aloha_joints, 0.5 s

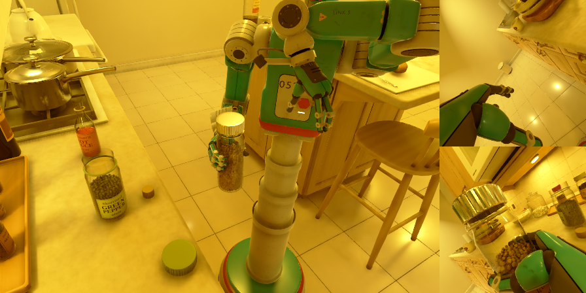R joints -19 7 -1 136 26 -24 68, 323 -97 100, 63 78 -3, 78 -63 6, 40, tips 11 1 81, 14 53 82, 5 50 84, -8 52 81, -18 56 72. L joints 124 13 -94 105 94 -114 136, 309 25 208, 0 0 -100, -64 -76 0, 63, tips 10 8 81, 16 -69 82, 4 -70 83, -7 -27 44, -15 -25 40. Torso joints 400. Camera 777 3 463, -78 -22 -59, -29 96 2
[2.163, 0.218, -1.635, 1.826, 1.647, -1.982, 2.366, 1.00, 0.010, 0.008, 0.081, 0.016, -0.069, 0.082, 0.004, -0.070, 0.083, -0.007, -0.027, 0.044, -0.015, -0.025, 0.040, -0.328, 0.117, -0.021, 2.378, 0.455, -0.418, 1.189, 0.63, 0.011, 0.001, 0.081, 0.014, 0.053, 0.082, 0.005, 0.050, 0.084, -0.008, 0.052, 0.081, -0.018, 0.056, 0.072, 0.400]

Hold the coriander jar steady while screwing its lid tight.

[2.163, 0.219, -1.635, 1.828, 1.647, -1.982, 2.368, 1.00, 0.010, 0.008, 0.081, 0.016, -0.069, 0.082, 0.004, -0.070, 0.083, -0.007, -0.027, 0.044, -0.014, -0.025, 0.040, -0.195, 0.027, -0.385, 2.204, 0.392, -0.406, 1.068, 0.41, 0.009, 0.038, 0.075, 0.013, 0.036, 0.080, 0.003, 0.026, 0.074, -0.008, 0.046, 0.080, -0.019, 0.052, 0.073, 0.400]
